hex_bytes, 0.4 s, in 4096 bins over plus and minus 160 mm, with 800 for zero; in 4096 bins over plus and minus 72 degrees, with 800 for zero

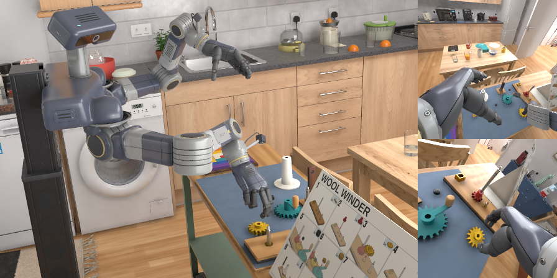R 90 702 1283, 0 100 0, 53 0 -85, 50, tips 15 14 124, 24 80 126, 6 79 125, -10 40 66, -21 39 60. L 44 372 1565, 16 77 -61, -97 0 -26, 96, tips 15 12 123, 21 -106 124, 4 -106 125, -13 -107 122, -28 -104 102. Base. Camera 782, -3 35 94, 100 7 0

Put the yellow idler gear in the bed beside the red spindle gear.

80280492980080080098E7FF83F8008007A78018007AA801800800800800800800800800800800800800000800800800800800800800800800800800800800800800800800800
